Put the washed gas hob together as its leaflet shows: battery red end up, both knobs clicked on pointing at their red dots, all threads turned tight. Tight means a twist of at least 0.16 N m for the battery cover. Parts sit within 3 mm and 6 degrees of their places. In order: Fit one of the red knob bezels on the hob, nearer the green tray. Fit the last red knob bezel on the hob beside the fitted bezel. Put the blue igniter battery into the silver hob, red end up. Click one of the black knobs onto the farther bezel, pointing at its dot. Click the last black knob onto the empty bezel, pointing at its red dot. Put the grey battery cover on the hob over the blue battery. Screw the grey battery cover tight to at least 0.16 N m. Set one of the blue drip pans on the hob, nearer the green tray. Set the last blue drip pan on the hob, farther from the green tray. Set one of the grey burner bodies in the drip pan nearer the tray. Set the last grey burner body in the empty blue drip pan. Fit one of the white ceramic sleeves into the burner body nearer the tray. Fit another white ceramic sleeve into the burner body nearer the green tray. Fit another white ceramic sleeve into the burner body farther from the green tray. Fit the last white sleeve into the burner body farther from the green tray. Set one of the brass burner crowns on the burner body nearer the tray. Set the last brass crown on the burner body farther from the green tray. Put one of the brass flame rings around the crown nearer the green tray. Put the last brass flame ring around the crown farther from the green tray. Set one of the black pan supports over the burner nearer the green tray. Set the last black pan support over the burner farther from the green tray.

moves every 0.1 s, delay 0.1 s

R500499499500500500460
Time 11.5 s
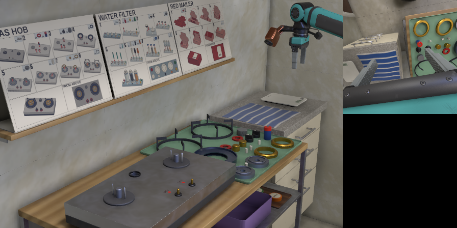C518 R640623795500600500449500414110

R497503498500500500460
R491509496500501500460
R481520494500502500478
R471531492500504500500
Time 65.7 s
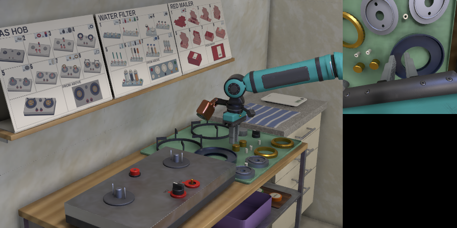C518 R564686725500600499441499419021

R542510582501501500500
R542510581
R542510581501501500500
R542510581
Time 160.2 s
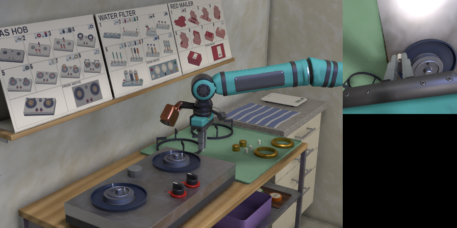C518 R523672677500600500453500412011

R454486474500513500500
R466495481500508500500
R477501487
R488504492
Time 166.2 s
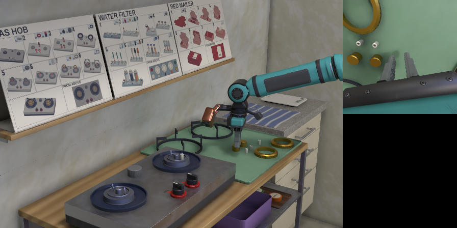C518 R569693732499600500474499403022

R531512532501497499500
R520507520
hold
hold
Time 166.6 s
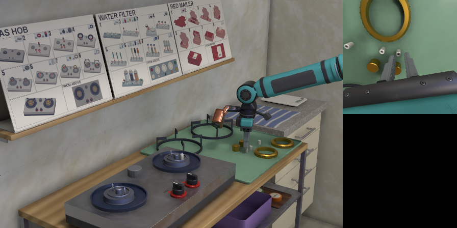C518 R579697742500600500478500403022

R501499500500500500500
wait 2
R501505500500500500503
R501512500
R501516500
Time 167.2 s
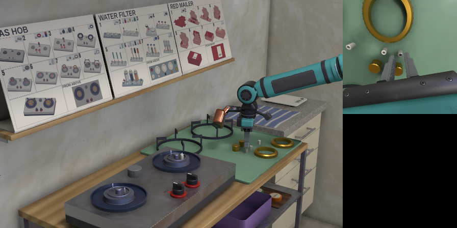C518 R579697742500600500478500403025

R501516499
R500510499
R501505499
hold
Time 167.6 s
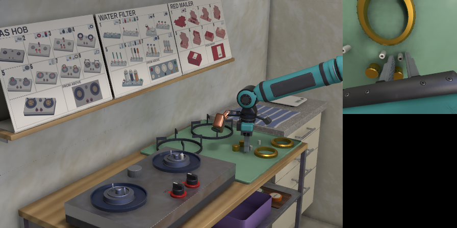C518 R579702742500600500478500403025

hold
R501499500
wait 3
R500499499
hold
hold
R500499499500500500475
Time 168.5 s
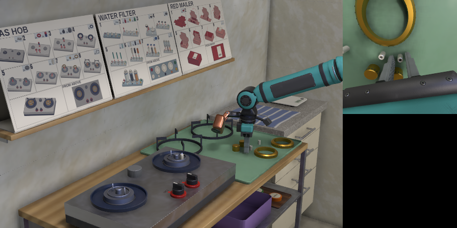C518 R579703742500600500478500403025

hold
R501499500
R501499500
hold
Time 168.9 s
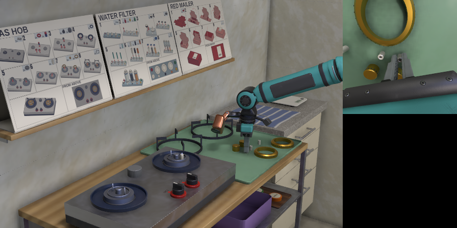C518 R579703742500600500478500403010

hold
R495496494500496500500
R488493488500491500500
R477488479500484500500
R468484472500477500500
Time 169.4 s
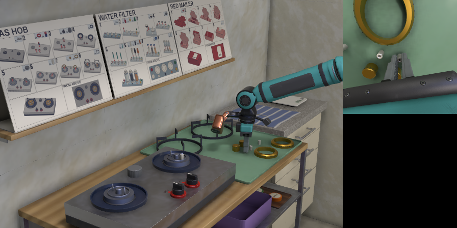C518 R578703741500600500481500402010

R460479466500469501500
R455477462500462501500
R453476460499457500500
R454476460499455500500
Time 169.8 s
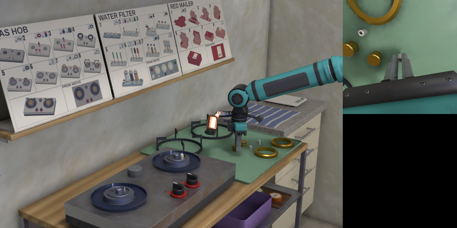C518 R567697732500600501509501400010

R455478461499454500500
R457478463499453500500
R458479464500453500500
R459479465500453500500
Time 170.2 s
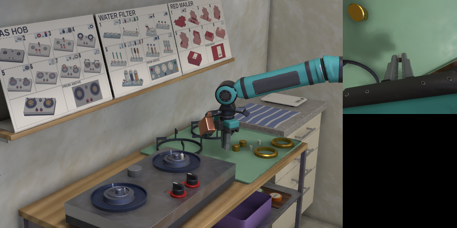C518 R553691720500600500555500416010

R460480465500454500500
R460480465499454500500
R460479465499454500500
R459479465499453500500
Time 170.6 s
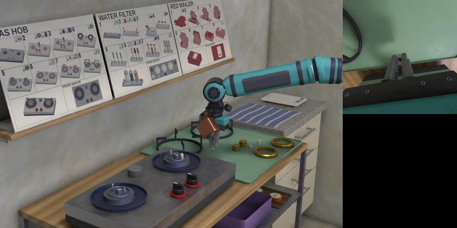C518 R540685709500600501588500453010

R459479464500453500500
R458479464500453500500
R457478462500454500500
R455477461500454500500
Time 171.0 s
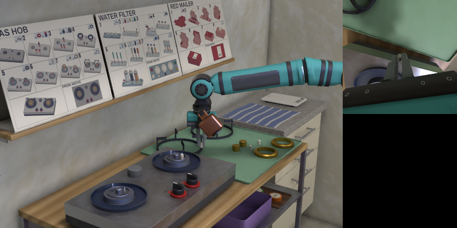C518 R527679698500600500600500501010

R453477459500455500500
R452478459500457500500
R454482461500462500500
R459488465500469500500
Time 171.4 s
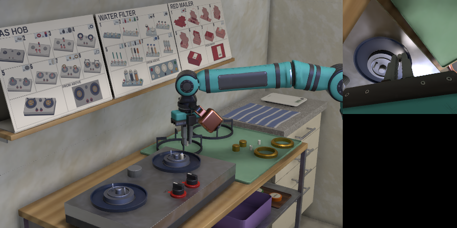C518 R510671684500600501585499552010

R469495473500479501500
R478502481499488501500
R488503489
hold
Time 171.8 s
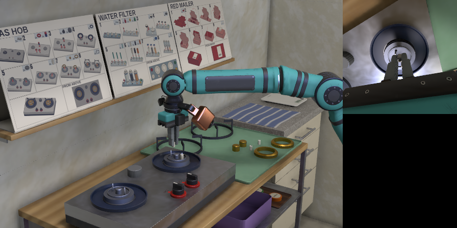C518 R501670676500600501571500570010

hold
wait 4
R502498501
hold
hold
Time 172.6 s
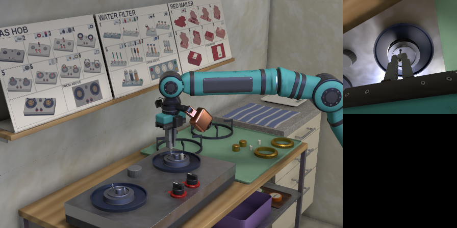C518 R499671675500600500570500571010

R502499501
R501501501
R501503501
R501505500
R502505500
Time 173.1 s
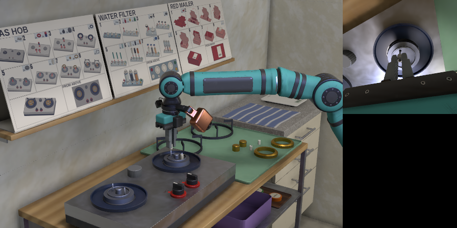C518 R499671675500600500570500571010

R502505500
R502505500
R501506500
R501506500
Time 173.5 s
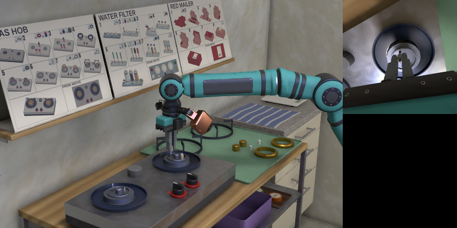C518 R500673675500600500570500571010

R501505500
R501505500
R502505500
R502506500
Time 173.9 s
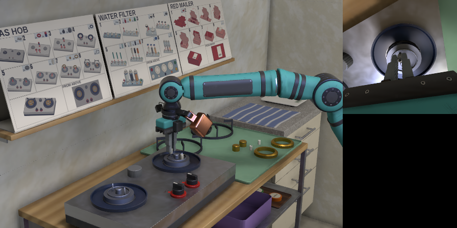C518 R499675675500600500570500571010

R502506500
R501505500500500500500
R501504500
hold
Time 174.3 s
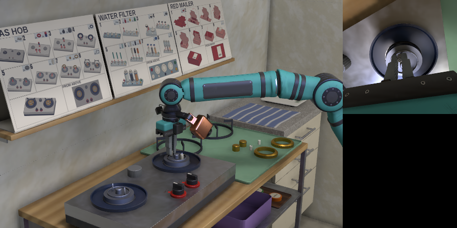C518 R500678675500600500570500571010

hold
hold
hold
R501499500500500500512
hold
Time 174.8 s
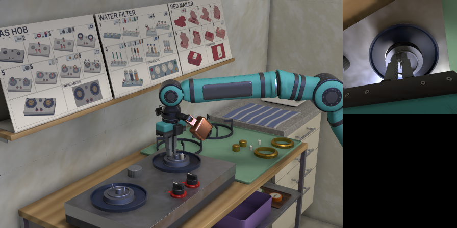C518 R499679675500600500570500571010

hold
R502498501
hold
hold
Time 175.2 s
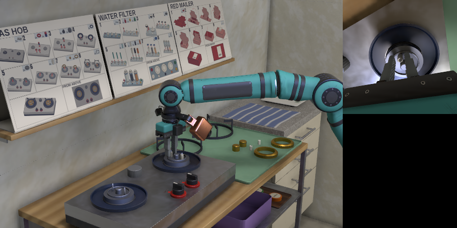C518 R499679675500600500570500571022

hold
hold
R501489500
R501480501
R504472503
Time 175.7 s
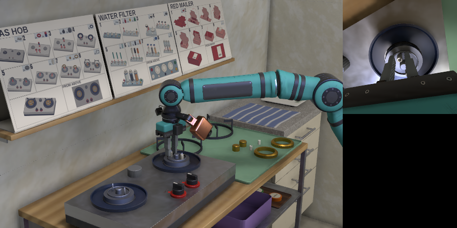C518 R499678675500600500570500571022

R508470506
R517476513501500501500
R526484521502500502500
R538497532503500503500
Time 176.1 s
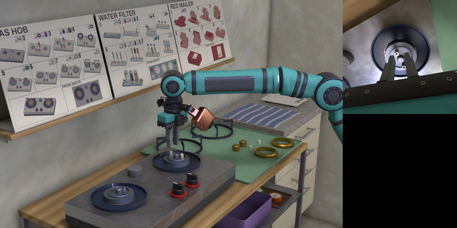C518 R502670677500600500570500571022

R547506541504500504500
R556514549505500505500
R561519554506500506500
R565521556507500507500
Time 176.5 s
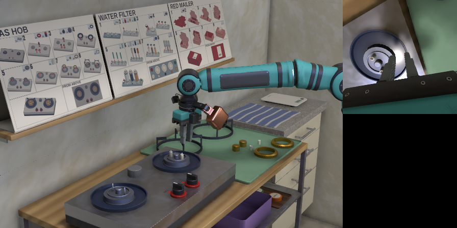C518 R516672690495600504570500571022

R566521558507500507500
R566521558508500507500
R566521558508500507500
R566521558508500508500
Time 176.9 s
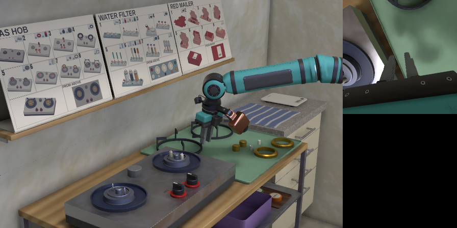C518 R535679707487599512570501571022

R566521558508500508500
R566521558508500508500
R566521558508501507500
R565521558508501507500
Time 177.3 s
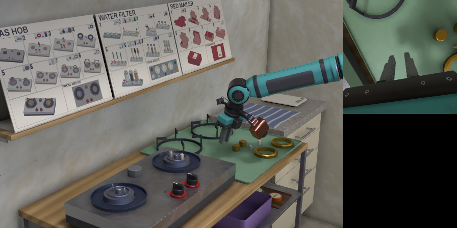C518 R555686725479596519570501572022

R564520556507501506500
R560519552506500505500
R553517546505500504500
R543513537
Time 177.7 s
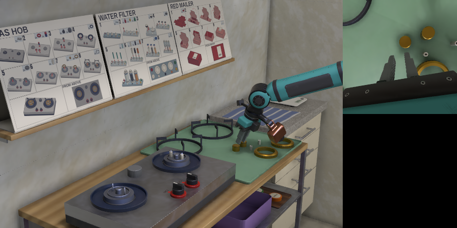C518 R574693742472593526570501572022

R533510528503501502500
R521506518
hold
hold
